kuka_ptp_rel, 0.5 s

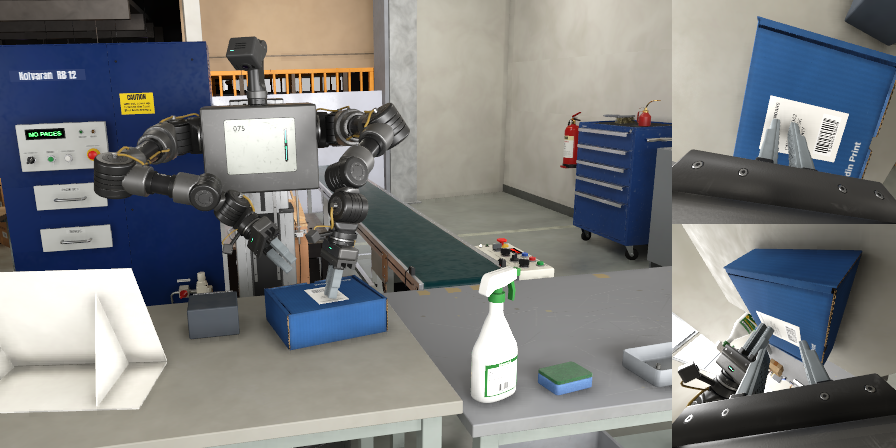R joints 81 23 -100 108 -27 -32 39, 556 38 192, 45 63 -63, -71 -16 -68, 42. L joints 97 13 -125 68 -47 22 -105, 649 130 141, 5 -24 -97, -98 -22 0, 13. Torso joints 698. Base. Camera 1981 -53 626, -96 15 -23, 16 99 -3

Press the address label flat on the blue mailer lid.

R: PTP_REL {A1 11.87, A2 -4.82, A3 -0.95, A4 -5.04, A5 -24.40, A6 2.21, A7 20.74}
R: GRIP(60.4)
L: PTP_REL {A1 0.05, A2 2.34, A3 1.64, A4 8.09, A5 -0.09, A6 -5.41, A7 3.51}
SET_torso({t1 1.2})
